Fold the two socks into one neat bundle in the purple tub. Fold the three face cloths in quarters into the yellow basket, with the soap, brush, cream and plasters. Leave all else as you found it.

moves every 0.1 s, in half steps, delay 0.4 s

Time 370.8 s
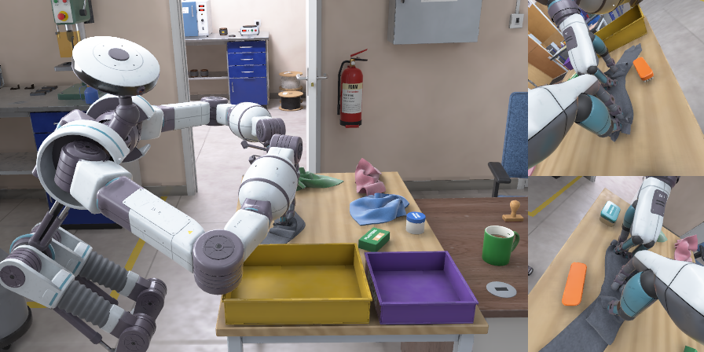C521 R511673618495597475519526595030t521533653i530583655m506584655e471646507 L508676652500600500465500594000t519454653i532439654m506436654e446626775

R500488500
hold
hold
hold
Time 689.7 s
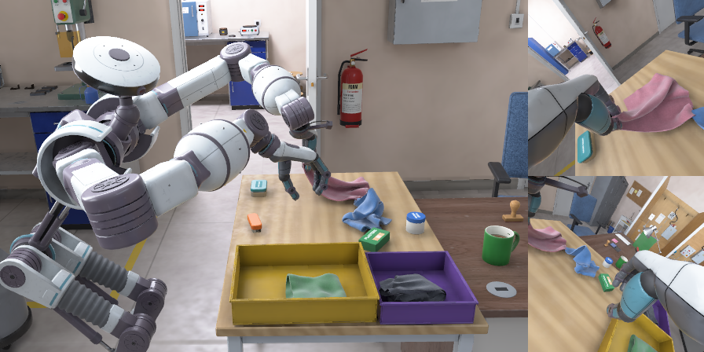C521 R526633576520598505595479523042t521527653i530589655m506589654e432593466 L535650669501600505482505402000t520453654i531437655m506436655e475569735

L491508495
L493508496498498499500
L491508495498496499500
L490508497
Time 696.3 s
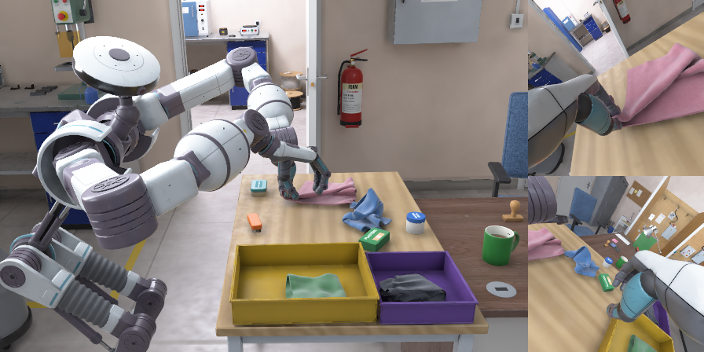C521 R526633576520598505595479523042t521527653i530589655m506589654e432593466 L515670660500600500506500400000t519453654i530437655m506435655e480574729

Lt500512500m500489500
Lt500503500
Li500499500
hold
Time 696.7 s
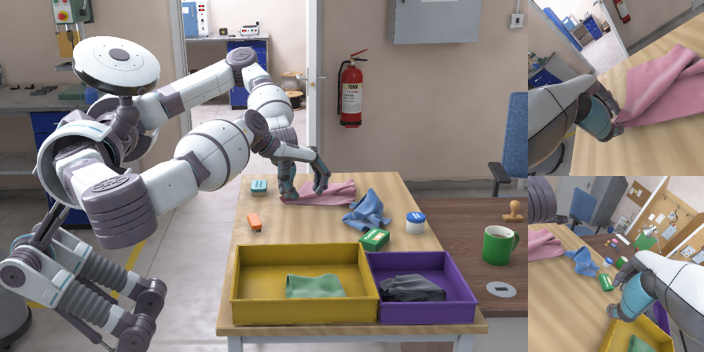C521 R526633576520598505595479523042t521527653i530589655m506589654e432593466 L515670660500600500506500400035t521471653i530416655m506415654e480574729

Lt500499500
hold
hold
hold
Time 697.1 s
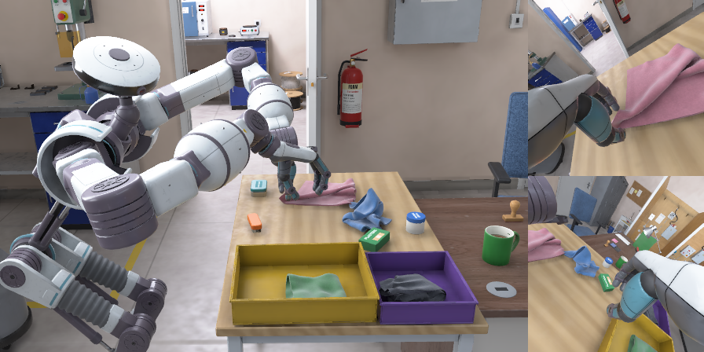C521 R526633576520598505595479523042t521527653i530589655m506589654e432593466 L515670660500600500506500400042t522473653i530411654m506410654e480574729

hold
L499500502
L497498501
L495496502
L493494501
L493494501
L493494501
L495494502
L496492503
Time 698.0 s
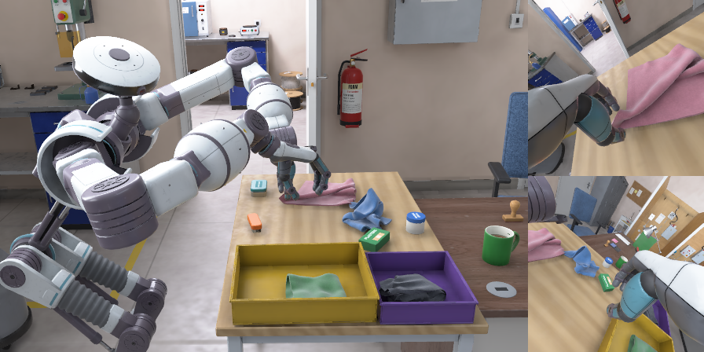C521 R526633576520598505595479523042t521527653i530589655m506589654e432593466 L514670661501600500506500400042t522473653i530411654m506410654e479574730

L496490503
L496488503
L496488503
L499488502
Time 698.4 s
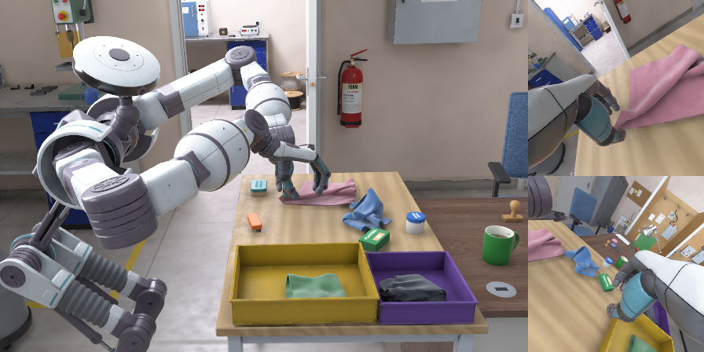C521 R526633576520598505595479523042t521527653i530589655m506589654e432593466 L513668661501600500506500400042t522473653i530411654m506410654e479573730

L499488502
L498488504
L496490503
L496490503
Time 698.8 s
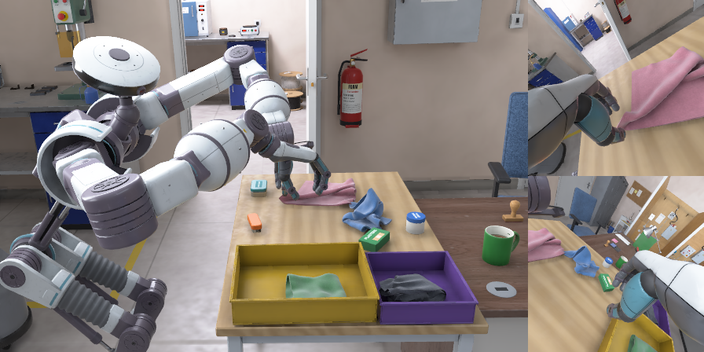C521 R526633576520598505595479523042t521527653i530589655m506589654e432593466 L513666662501600500506500400042t522473653i530411654m506410654e478572731

L496490503
hold
hold
hold
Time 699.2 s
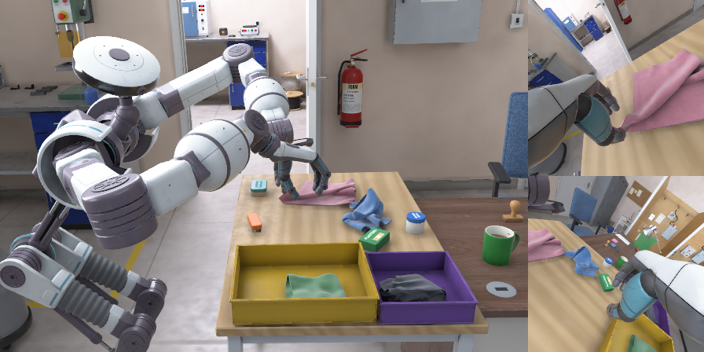C521 R526633576520598505595479523042t521527653i530589655m506589654e432593466 L512664662501600500506500400042t522473653i530411654m506410654e477571732

L501494503502506501500
L502488510502514501500e489484508
L503480517503520499500
L503474521503526499500
L502468526503532499500
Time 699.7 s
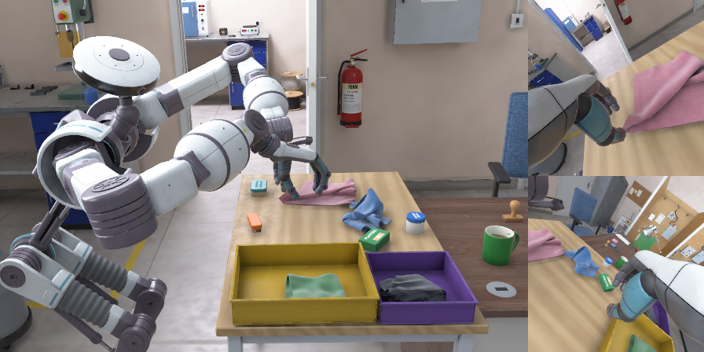C521 R526633576520598505595479523042t521527653i530589655m506589654e432593466 L512663662500600500506500400042t522473653i530411654m506410654e477570733

L505466530503536499500
L505468530503538499500
L505470530503538499500
L505476530503538499500e459490546
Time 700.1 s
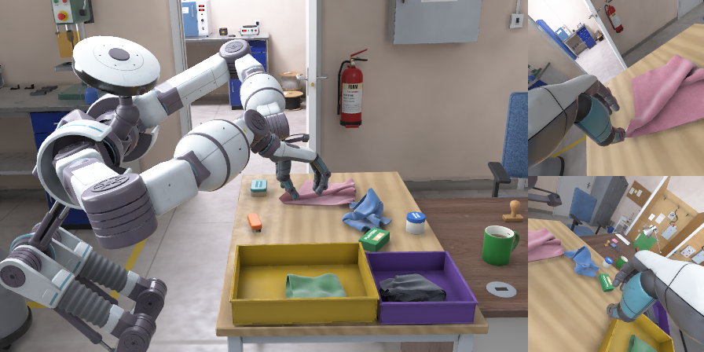C521 R526633576520598505595479523042t521527653i530589655m506589654e432593466 L512659666500600502490502401042t522473653i530411654m506410654e472566738

L505482530503538499500
L506492532503536499500e461518554
L506498532503536499500e463542564
L508500533500538500500e457546568
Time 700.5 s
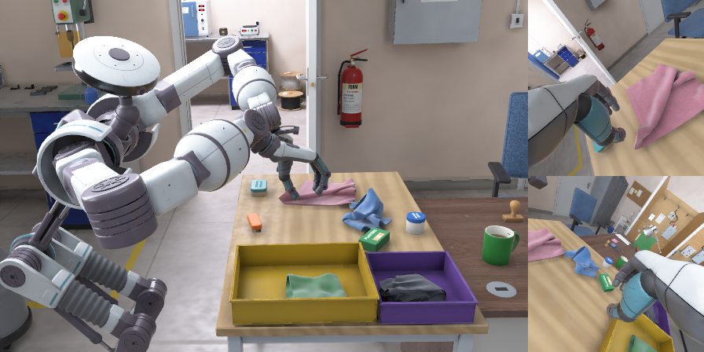C521 R526633576520598505595479523042t521527653i530589655m506589654e432593466 L514652673502600504460504408042t522473653i530411654m506410654e464564747

L509500531500538500500e453544566
L507500530500538500500e451552565
L507502530498538499500e447560565
L511500532498538499500e442562565
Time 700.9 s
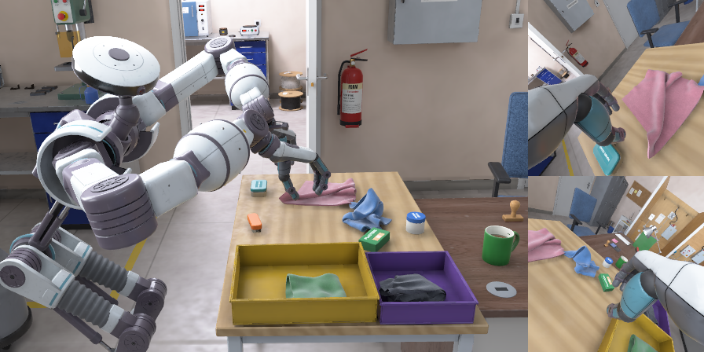C521 R526633576520598505595479523042t521527653i530589655m506589654e432593466 L515650678502600505440505420042t521473653i530411654m506410654e456570759

L511502532498538499500e442556556
L511502532498538499500e441554551
L511500532498538499500e437550549
L511502532498538499500e438546542
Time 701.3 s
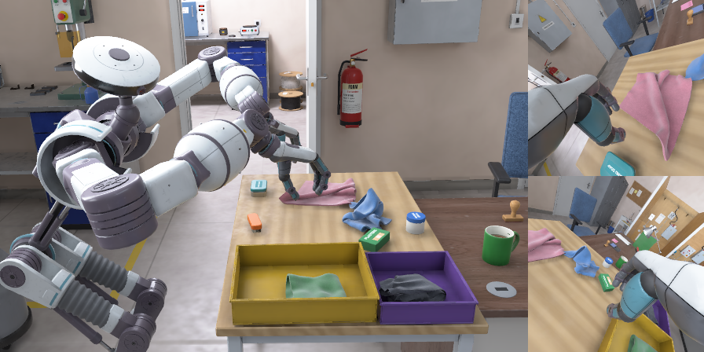C521 R526633576520598505595479523042t521527653i530589655m506589654e432593466 L517650685503600504419505442042t521473653i530411654m506410654e446581772

L511500530498538499500e439532536
L511502530498538499500
L513500531497538501500
L513502531497538501500
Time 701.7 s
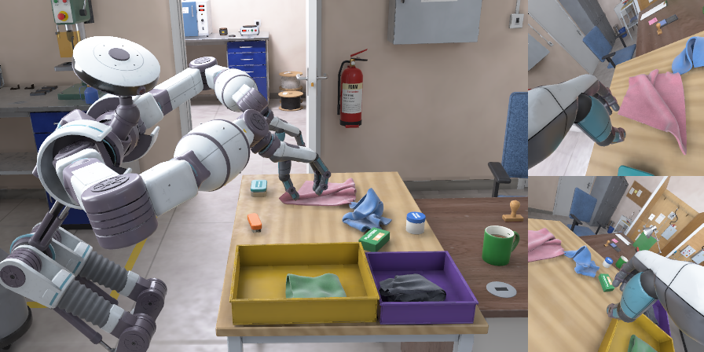C521 R526633576520598505595479523042t521527653i530589655m506589654e432593466 L519650691504600503407505463042t521473653i530411654m506410654e434590781

L514502530497538501500
L516502531497538501500
L516502531497538501500
L516504531497538501500
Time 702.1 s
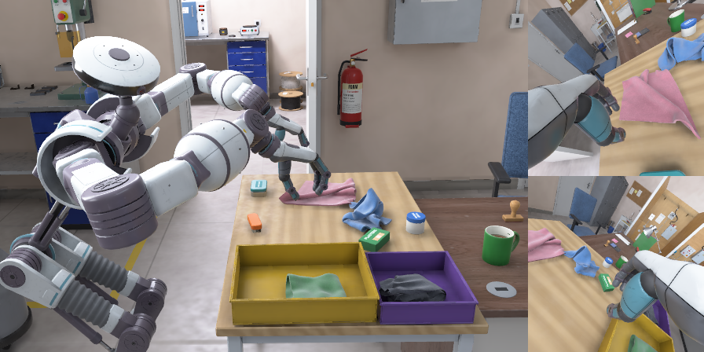C521 R526633576520598505595479523042t521527653i530589655m506589654e432593466 L522651698504600502400504492042t521473653i530411654m506410654e423596788

L516504531500538500500
L516504531500538500500
L516504531497538501500e485502503
L516504531497536501500
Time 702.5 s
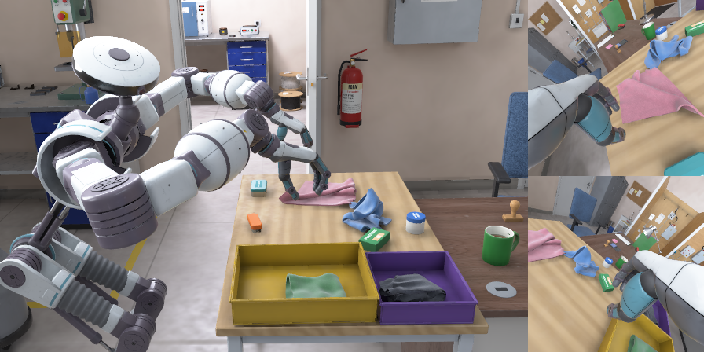C521 R526633576520598505595479523042t521527653i530589655m506589654e432593466 L525651703504600501401504516042t521473653i530411654m506410654e415599791

L519504530498536499500
L516504526500534500500
L515504523500530500500
L511504519499524502500
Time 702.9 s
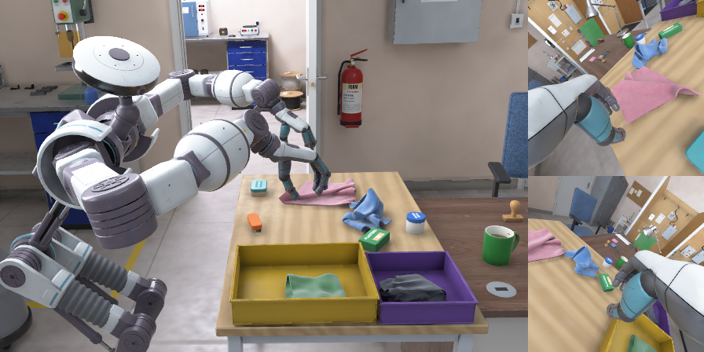C521 R526633576520598505595479523042t521527653i530589655m506589654e432593466 L528652709503600499409503542042t521473653i530411654m506410654e412600792

L509504513499518502500
L505500507
hold
L500500500500500500500
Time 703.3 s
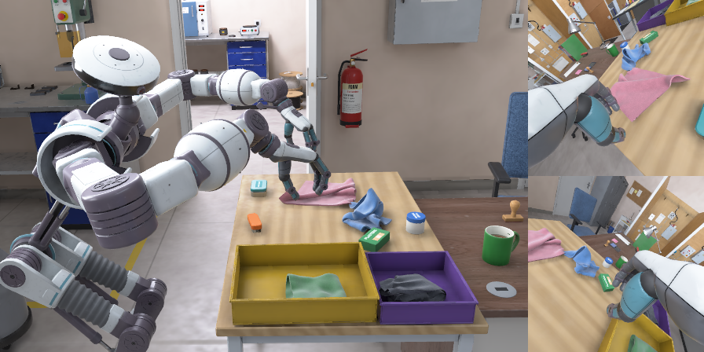C521 R526633576520598505595479523042t521527653i530589655m506589654e432593466 L531653715503600498422504563042t521473653i530411654m506410654e413601791

hold
L500500500
hold
L502502496
L502504492500502500500
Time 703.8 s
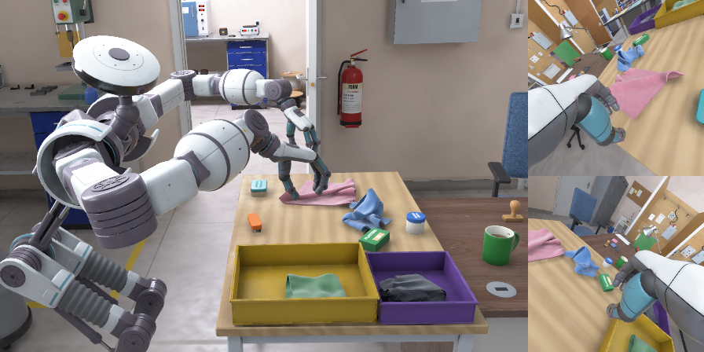C521 R526633576520598505595479523042t521527653i530589655m506589654e432593466 L532653716503600498425504566042t521473653i530411654m506410654e414601791

L503506490
L503506490500502500500
L503508490500504500500
L505508491
L505506491500502500500
L505506491500502500500
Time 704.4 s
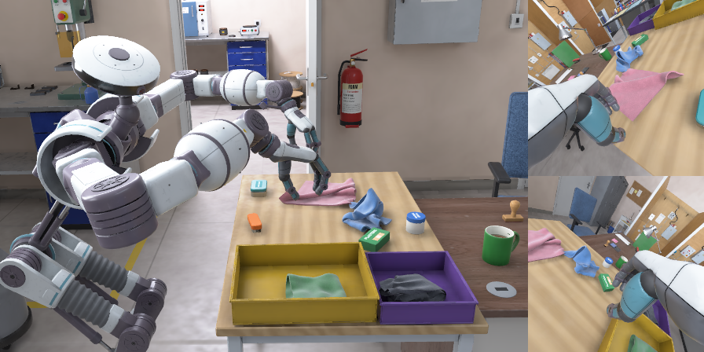C521 R526633576520598505595479523042t521527653i530589655m506589654e432593466 L532654714503600498426504567042t521473653i530411654m506410654e415601791

L503506490
L503508490500504500500
L503508490
L505508491e509492496
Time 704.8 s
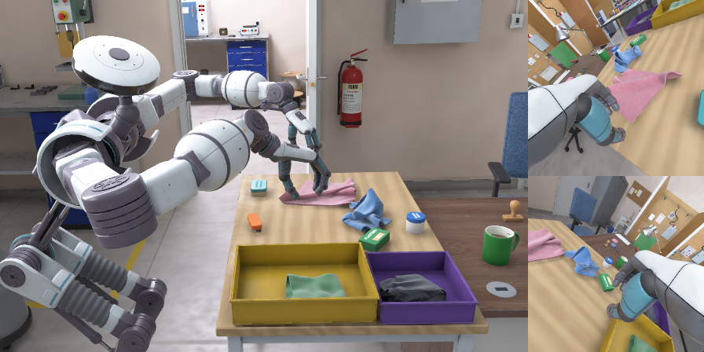C521 R526633576520598505595479523042t521527653i530589655m506589654e432593466 L533655712503600498427504569042t521473653i530411654m506410654e417601790

L505508491502502501500
L502506492500504500500
L502510492
L504510493500502500500
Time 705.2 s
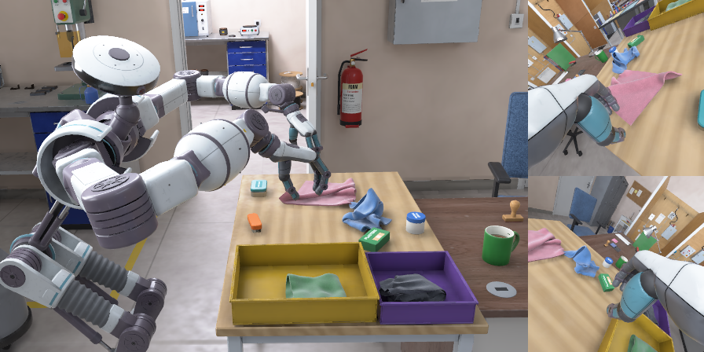C521 R526633576520598505595479523042t521527653i530589655m506589654e432593466 L534657710502600498429503570042t521473653i530411654m506410654e419601790

L504510493500502500500
L504510493500504500500
L504508493
L502508492500502500500
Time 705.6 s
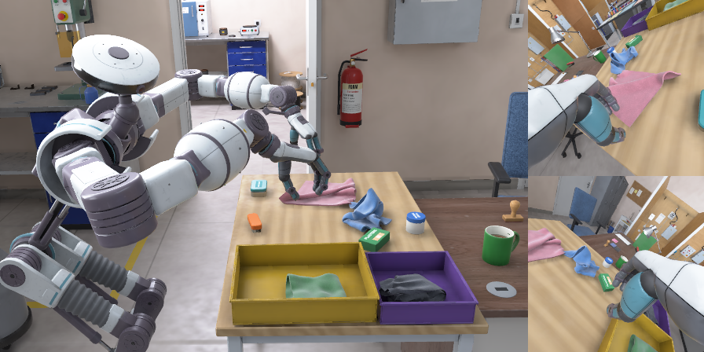C521 R526633576520598505595479523042t521527653i530589655m506589654e432592466 L534659709502600498430503571042t521473653i530411654m506410654e420600789

L502508492500502500500
L502510492500504500500
L504510493
L503510495500502500500
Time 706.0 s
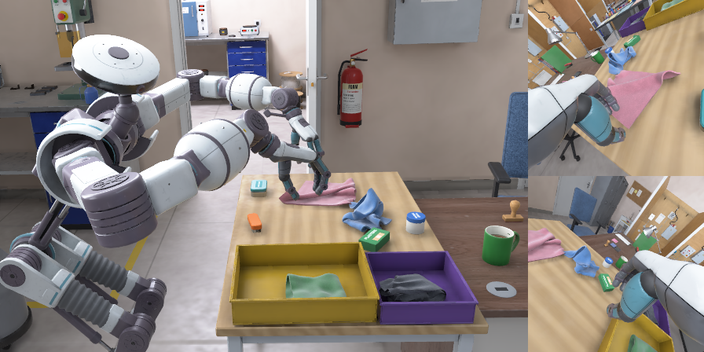C521 R526633576520598505595479523042t521527653i530589655m506589654e432592466 L535660707502600498431503573042t521473653i530411654m506410654e422601788

L503510495500504500500
L503510495
L503510495
L503510495500502500500
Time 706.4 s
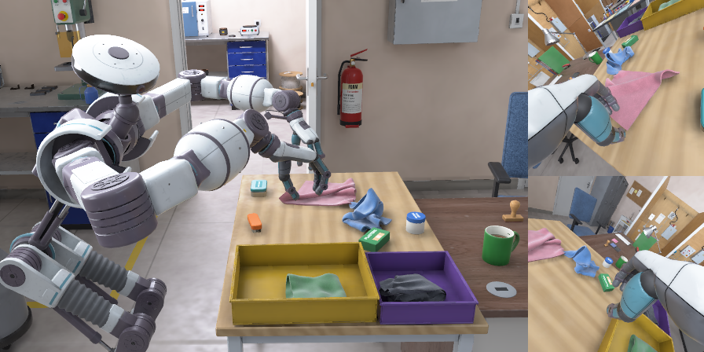C521 R526633576520598505595479523042t521527653i530589655m506589654e432592466 L536662706502600498433503574042t521473653i530411654m506410654e424601788

L503512495502504501500
L503512495
L503510495500502500500
L502510496500502500500
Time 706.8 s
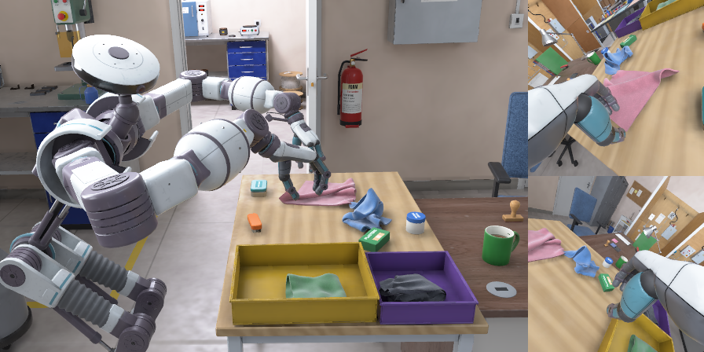C521 R526633576520598505595479523042t521527653i530589655m506589654e432592466 L536665705502600498434503575042t521473653i530411654m506410654e425601787

L502510496500502500500
L502512496500502500500
L502512496
L502512496e505496498
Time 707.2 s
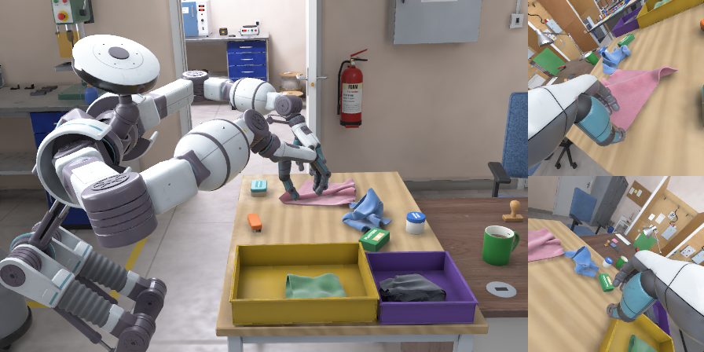C521 R526633576520598505595479523042t521527653i530589655m506589654e432592466 L537667704502600499436502577042t521473653i530411654m506410654e426602787

L502512496
L502510496500502500500
L501510498
L503512499
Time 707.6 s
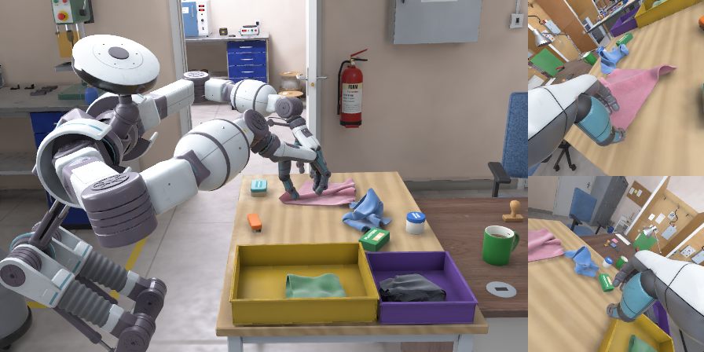C521 R526633576520598505595479523042t521527653i530589655m506589654e432593466 L537670703501600498437502577042t521473653i530411654m506410654e427602786

L501514498
L501512498
L501512498
L501510498
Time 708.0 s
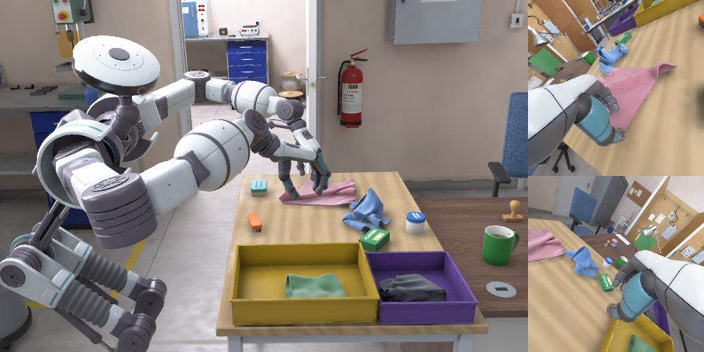C521 R526633576520598505595479523042t521527653i530589655m506589654e432593466 L537672702501600498437502578042t521473653i530411654m506410654e428602786

L500506500
hold
hold
hold
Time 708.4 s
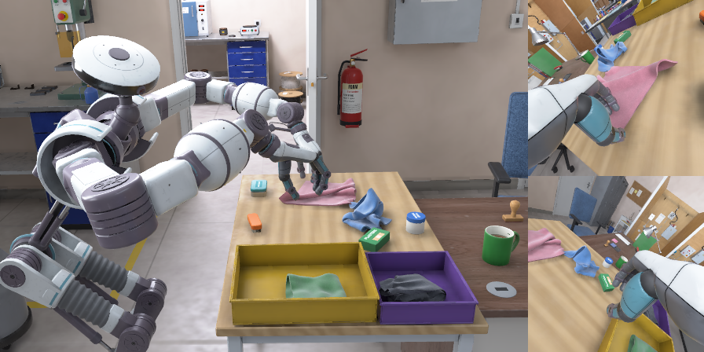C521 R526633576520598505595479523042t521527653i530589655m506589654e432593466 L538674702501600498437502578042t521473653i530411654m506410654e429603785

hold
L500504500
L500508500
L500508500
L500508500
L500508500
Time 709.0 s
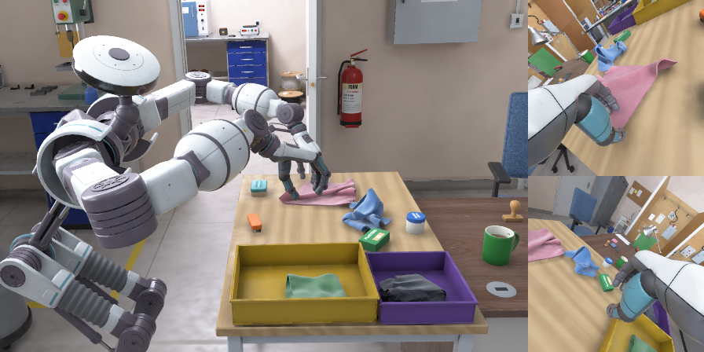C521 R526633576520598505595479523042t521527653i530589655m506589654e432593466 L537674702502600498437502578042t521473653i530411654m506410654e429603786

L500508500
L500508500
L500508500500502500500
hold
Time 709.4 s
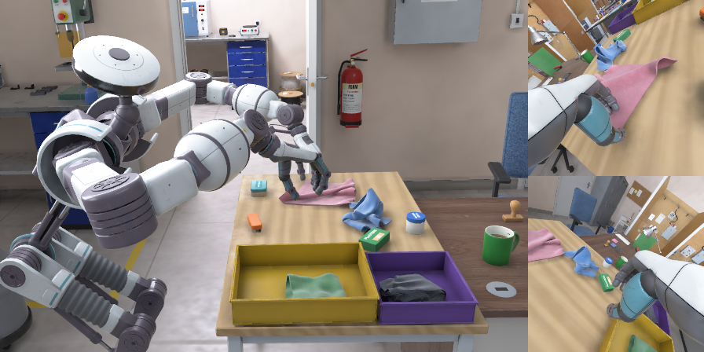C521 R526633576520598505595479523042t521527653i530589655m506589654e432593466 L538676702502600498437502578042t521473653i530411654m506410654e429604785

Lm500500501
hold
Li501500501
Lt500496500i500502501m500503500
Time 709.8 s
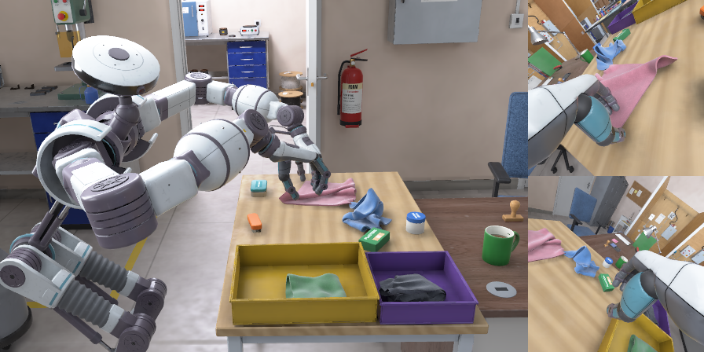C521 R525633576520598505595479523042t521527653i530589655m506589654e432593466 L538676702502600498438503578042t522473653i530411654m506411654e429604785

L501508498t500495500i500504500m500505500
L502508496t500494500i500506500m500505500
L505508496t500495500i500507500m500505500
L505508496t500494500m500505500
L504508497t500495500i500506500m500505500
L504508497t500495500i500507500m500505500
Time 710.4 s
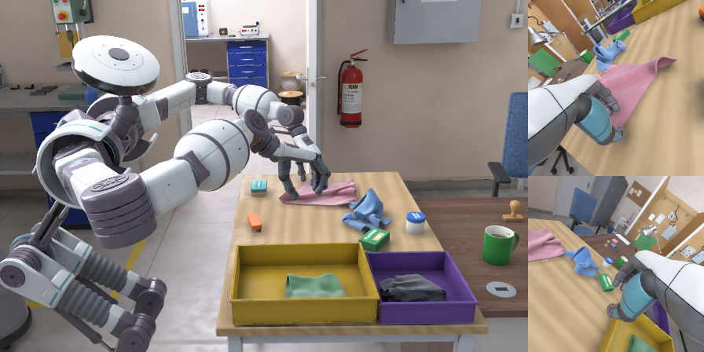C521 R525633576520598505595479523042t521527653i530589655m506589654e432593466 L538676702502600498438503578036t522471654i530414655m506415655e430604785

L504508497t500494500i500507500m500505500
L502508496t500494499i500507499m500505500
L502508496t500494499i500508499m500505500
L504508497t500495500i500507500m500505500
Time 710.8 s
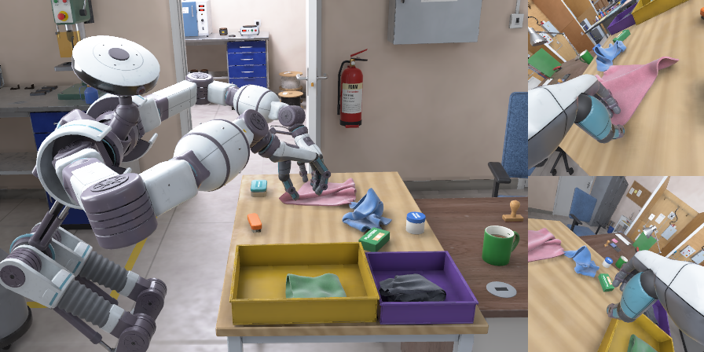C521 R525633576520598505595479523042t521527653i530589655m506589654e432593466 L539676701502600498438503578024t522465654i530421655m506421655e431604785

L504508497i500506500m500505500
L504508497t499497500i500506500m500505500
Lt499495500i500507499m500505500
L504508497t500494500i500507499m500505500
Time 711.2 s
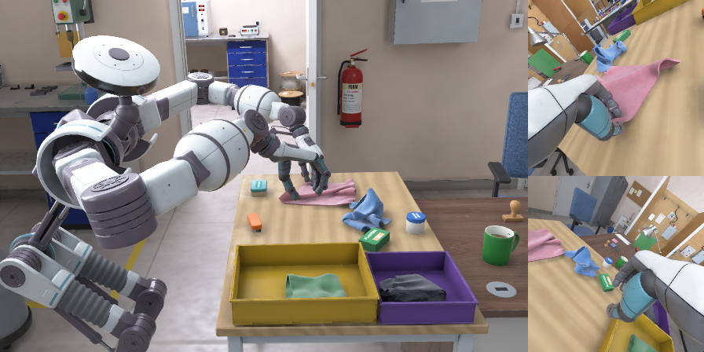C521 R525633576520598505595479523042t521527653i530589655m506589654e432593466 L540676700502600498438503578009t522458653i530430655m506428654e432604784

L504510497i500503499m500505500
L504508497t500497499m500506500
L504508497i500501499m500506499
L504508497t500490497i500505498m500502498
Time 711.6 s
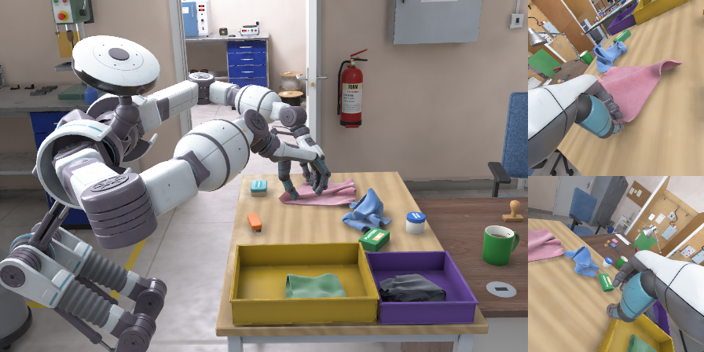C521 R525633576520598505595479523042t521527653i530589655m506589654e432593466 L540676699502600498438503578003t522457654i530434655m506432655e433604784

Lt501479494i499512496m501504497
L500508500t503469489i499518493m501507496
Lt503467487i499520491m501509495
hold
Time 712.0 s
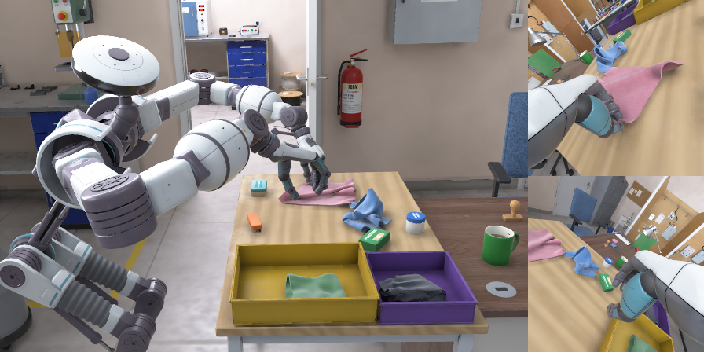C521 R525633576520598505595479523042t521527653i530589655m506589654e432593466 L541676698502600498438503578002t522458654i530435655m505436655e434604783

Lt503467487
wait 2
R501502503
R501502507
R499502511 L502506501
R498502513500498500500 L502504501500498500500
R498502513
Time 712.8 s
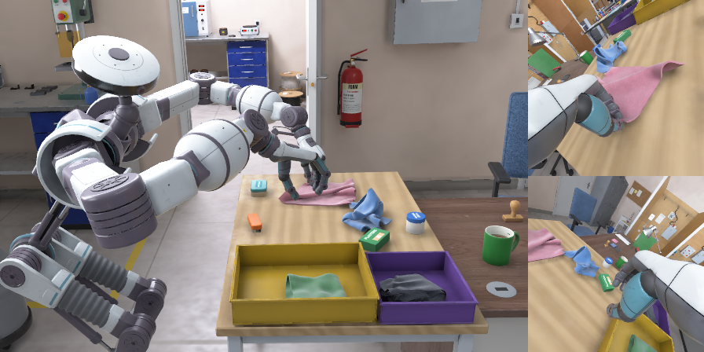C521 R525633576520598505595479523042t521527653i530589655m506589654e432593466 L541676698502600498438503578000t522455654i530435655m506436654e434604783

R499502511 L500504500
R499500511 L500502500
R498502513501498503500
R498502513
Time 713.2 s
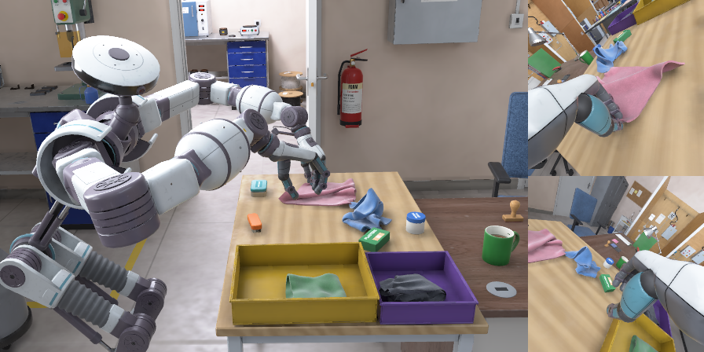C521 R525633578520598505595479524042t521527653i530589655m506589654e433593467 L541676698502600498437503578000t522455654i530435655m506436654e433604783

R498502513 L499500502
R498500513500498500500
R498502513
R499502511 L502500501
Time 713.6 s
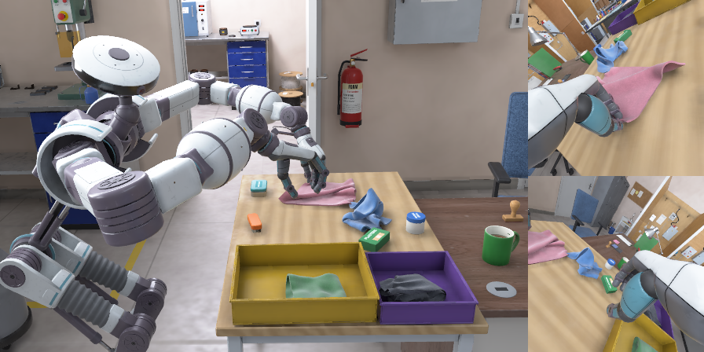C521 R525633581519598505595480525042t521527653i530589655m506589654e435592468 L541676698502600498437503578000t522455654i530435655m506436654e433604783

R499502511 L502498501
R498502513500498500500 L499498502500498500500
R498502513 L499498502
R496502512499498502500 L499498502
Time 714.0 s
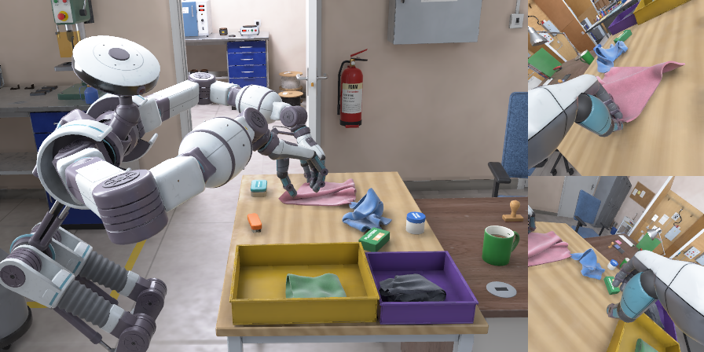C521 R524634584519598506595480526042t521527653i530589655m506589654e437592469 L541676698502600498437503578000t522455654i530435655m506436654e433604783

R496502512499498502500
R498502513 L500498500
R498502513 L499498502
R498502513500498500500 L499496502
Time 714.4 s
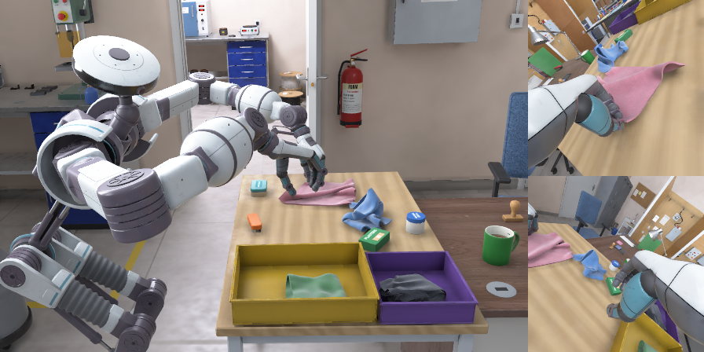C521 R524634586518598506594481527042t521527653i530589655m506589654e439592470 L541675699502600498437503577000t522455654i530435655m506436654e433604784

R496502512
R496502512e506494505 L498498499
R498502513499498502500e508490506 L497498501
R498502513 L499498502500498500500
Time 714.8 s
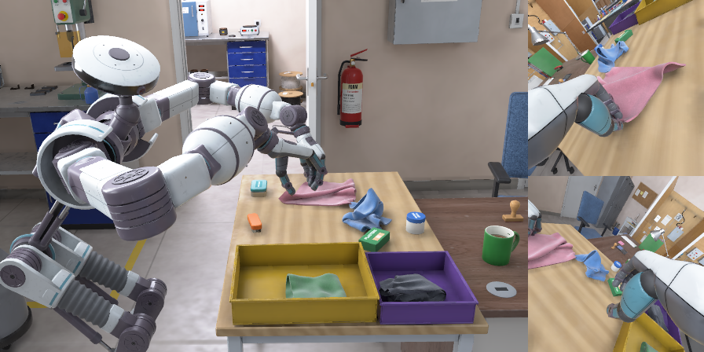C521 R523634588518598506594481527042t521527653i530589655m506589654e441592472 L540675699502600498437503577000t522455654i530435655m506436654e432604784

R498500513
R497504510 L497500501
R499502511500498500500 L497498501
R498502513
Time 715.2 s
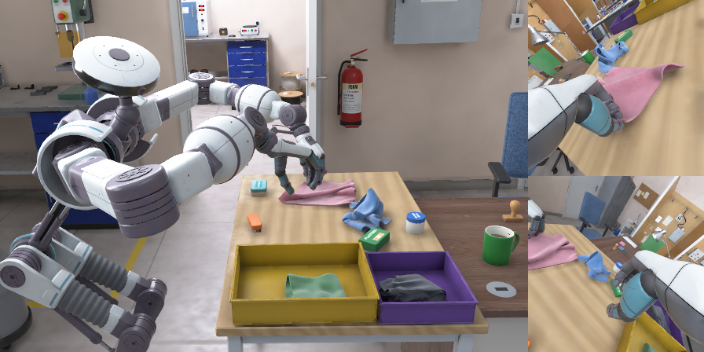C521 R523635591517598505594482529042t521527653i530589655m506589654e442590473 L540674699502600498436503577000t522455654i530435655m506436654e432604784

R498502513500498500500 L500498500
R496502512 L499498502
R496502512
R496502512500498500500 L499498502
